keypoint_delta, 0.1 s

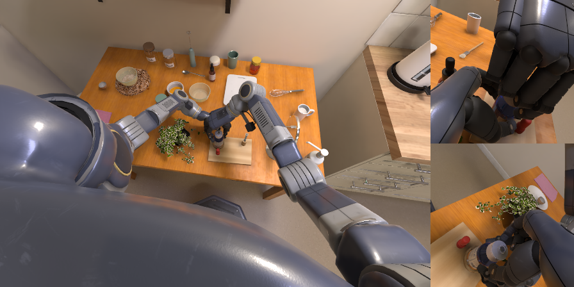R 13 662 343, 1 100 0, -98 0 -20, 26, tips 15 18 124, 15 75 126, 6 43 74, -10 40 66, -21 39 60. L 15 708 345, 30 56 -77, -93 0 -36, 38, tips 15 -19 124, 23 -71 125, 6 -72 125, -10 -43 56, -22 -42 50. Base. Head 22 66. Camera 783, 0 91 41, 100 0 0

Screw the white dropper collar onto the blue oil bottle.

R500500500496500499505500501t500502501i500497500m500500500r500500500l500500500 L500500500514500506486500495t503470492i498515496m500515495r500501500l500500500 B500500500 E500500
